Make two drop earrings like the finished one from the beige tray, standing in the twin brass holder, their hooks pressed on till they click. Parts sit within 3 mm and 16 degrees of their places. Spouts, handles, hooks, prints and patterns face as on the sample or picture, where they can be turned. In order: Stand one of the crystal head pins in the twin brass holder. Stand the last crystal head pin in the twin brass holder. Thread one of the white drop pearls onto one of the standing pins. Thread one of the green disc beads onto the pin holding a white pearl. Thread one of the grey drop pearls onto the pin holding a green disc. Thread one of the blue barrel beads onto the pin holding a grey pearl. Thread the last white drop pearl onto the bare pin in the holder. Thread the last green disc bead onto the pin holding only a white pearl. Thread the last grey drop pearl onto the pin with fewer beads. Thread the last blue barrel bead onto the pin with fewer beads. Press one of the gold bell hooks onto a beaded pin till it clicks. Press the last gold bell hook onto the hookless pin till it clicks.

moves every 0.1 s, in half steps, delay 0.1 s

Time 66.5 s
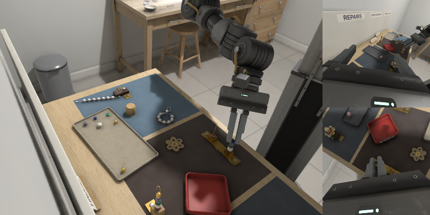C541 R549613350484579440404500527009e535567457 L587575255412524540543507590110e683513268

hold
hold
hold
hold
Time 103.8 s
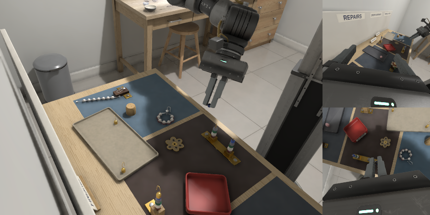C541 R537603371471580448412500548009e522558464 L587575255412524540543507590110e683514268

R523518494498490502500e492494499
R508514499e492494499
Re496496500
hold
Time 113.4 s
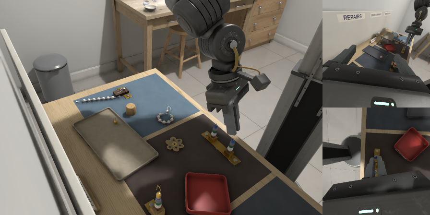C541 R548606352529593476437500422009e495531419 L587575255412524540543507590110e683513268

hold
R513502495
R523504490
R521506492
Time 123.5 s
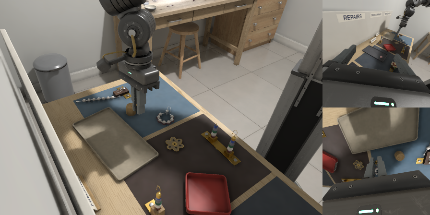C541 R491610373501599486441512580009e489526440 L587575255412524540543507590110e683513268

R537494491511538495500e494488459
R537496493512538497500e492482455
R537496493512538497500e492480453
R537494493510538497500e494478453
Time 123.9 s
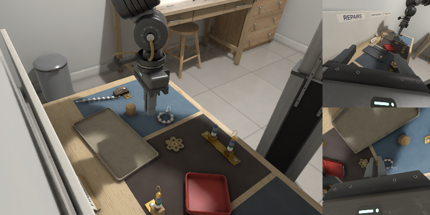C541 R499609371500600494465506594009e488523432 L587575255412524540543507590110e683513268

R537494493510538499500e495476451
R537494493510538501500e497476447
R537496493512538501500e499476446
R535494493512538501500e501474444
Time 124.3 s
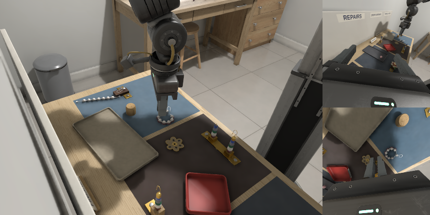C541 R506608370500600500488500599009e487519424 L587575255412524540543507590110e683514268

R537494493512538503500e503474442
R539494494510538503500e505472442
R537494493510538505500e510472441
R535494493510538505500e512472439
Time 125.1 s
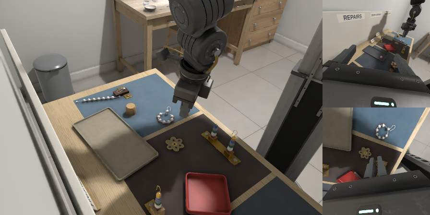C541 R520606368497599515542488590009e491508400 L587575255412524540543507590110e683513268

R535494493509536509500e528478440
R535494493509536511500e532482443
R537494493509538513500e533486445
R535494493507536513500e535492449
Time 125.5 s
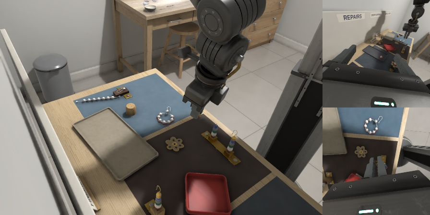C541 R529604366493597523567487573009e499502384 L587575255412524540543507590110e683513268

R537496495507536513500e537488449
R535496493507536515500e539492451
R535496493507536515500e541496454
R535498493507534515500e542498456
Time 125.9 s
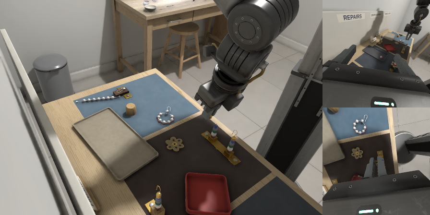C541 R535604365491595529583491555009e505501377 L587575255412524540543507590110e683513268

R533500493505532515500e540502462
R529506495505528515500e535510471
R520514498503520510500e528518481
R510518499501510506500
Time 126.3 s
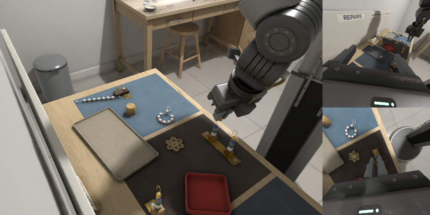C541 R542605363488593535594499535009e514503368 L587575255412524540543507590110e683513268

R504514500500504502500
hold
hold
hold
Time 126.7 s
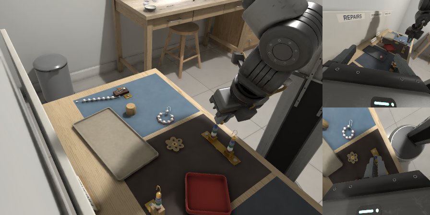C541 R542607363488593535594500533009e515504368 L587575255412524540543507590110e683513268

R495502510
R488504519
R490506519
R495506510
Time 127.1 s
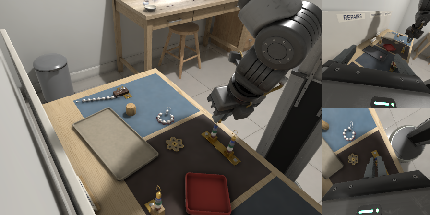C541 R541607366488593535594500533009e513505370 L587575255412524540543507590110e683513268

R498508502
R500508500
R502508500
R500508500
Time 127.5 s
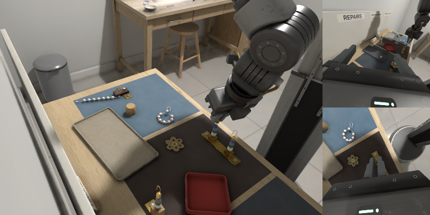C541 R541609366488593535594500533009e513506370 L587575255412524540543507590110e683513268

R500508500
R500508500
hold
hold
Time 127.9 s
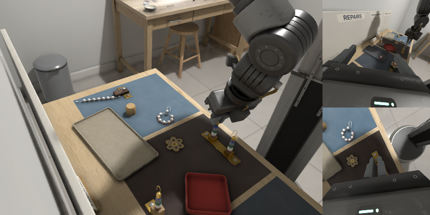C541 R541611366488593535594500533009e514507370 L587575255412524540543507590110e683513268

hold
R500504500
R500508502
R500510502
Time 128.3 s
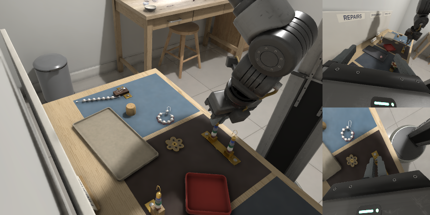C541 R541611366488593535594500533009e514508370 L587575255412524540543507590110e683513268

R500508502
R500508502
R500510502
hold
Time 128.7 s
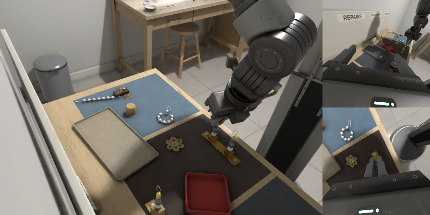C541 R541611366487593535594500533009e514508370 L588575255412524540543507590110e683513268

R500510502
hold
hold
R500502502
R500498500
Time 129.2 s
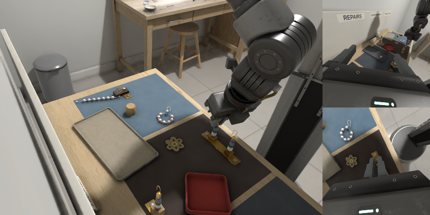C541 R541612366487593535594500533009e514508370 L587575255412524540543507590110e683513268

R498494500
R500490500
R500488500
R500490500
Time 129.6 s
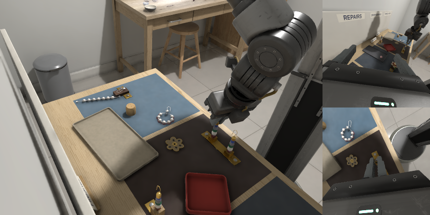C541 R541611366488593535594500533009e514507370 L587575255412524540543507590110e683513268

R500494502
hold
hold
R500500500
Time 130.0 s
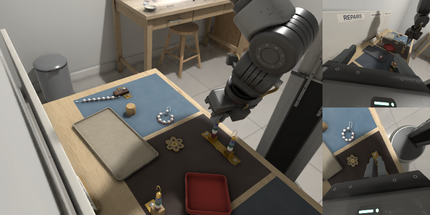C541 R541610366488593535594500533009e513507370 L587575255412524540543507590110e683513268

hold
R500506500
R500510500
R500512500
R500508500
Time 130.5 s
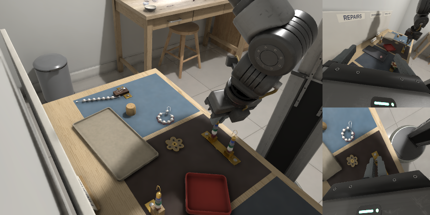C541 R541611366488593535594500533009e514507370 L587575255412524540543507590110e683513268

hold
hold
hold
R500500500500500500513
hold
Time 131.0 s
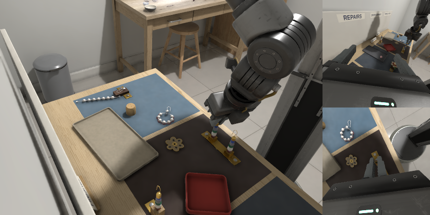C541 R541612366488593535594500533009e514508370 L587575255412524540543507590110e683513268

hold
hold
hold
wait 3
R500490500
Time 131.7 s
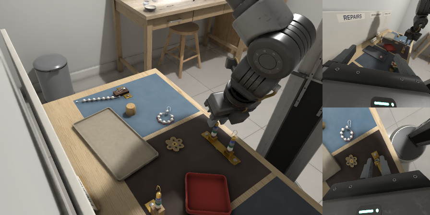C541 R541612366488593535594500533022e514508370 L587575255412524540543507590110e683513268

R500472500
R500454502e490462495
R502442504e491440489
R505438515e491434491
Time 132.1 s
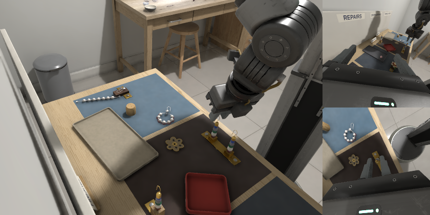C541 R541604367488593535594500533022e512501369 L587575255412524540543507590110e683514268

R515440534e488446499
R523452552
R526462565
R524472561e498478500
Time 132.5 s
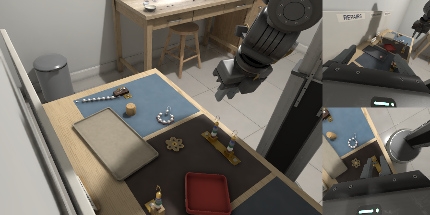C541 R544594374487593535594500533022e510493370 L587575255412524540543507590110e683514268

R520482546e505474492
R511490527e505484494
R505496511e502498498
hold
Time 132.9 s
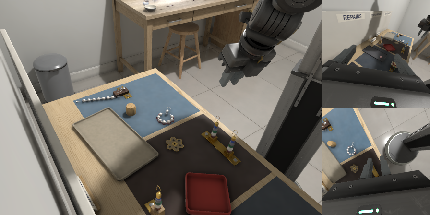C541 R547590382487593535594500533022e510489370 L587575255412524540543507590110e683513268

hold
R500500502
hold
hold
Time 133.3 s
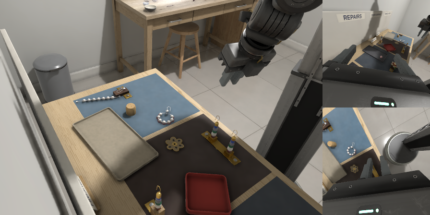C541 R547590382488593535594500533022e510489370 L587575255412524540543507590110e683513268

hold
hold
hold
hold
hold
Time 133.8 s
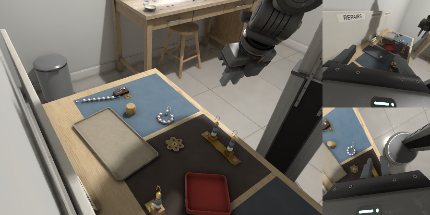C541 R547591382488593535594500533022e510489370 L587575255412524540543507590110e683513268

hold
hold
hold
hold
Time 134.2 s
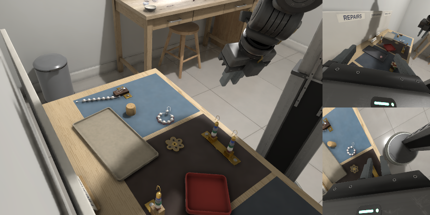C541 R547590382488593535594500533022e510489370 L587575255412524540543507590110e683513268

done
